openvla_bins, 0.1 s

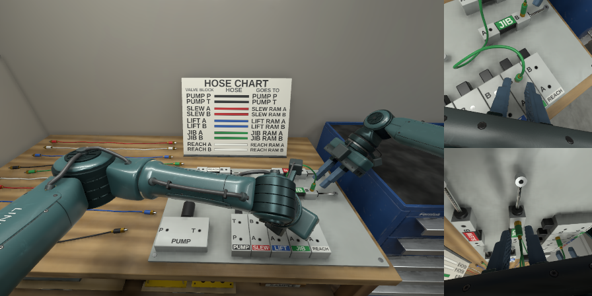R 292 95 565, -58 74 34, 24 55 -80, 22. L 164 165 451, 42 43 80, 70 40 -59, 22. Base. Head 0 34. Camera 1351, 0 -83 -56

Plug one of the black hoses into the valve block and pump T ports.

134 115 122 128 128 128 117 122 117 116 128 127 129 117 128 128 128 128 128
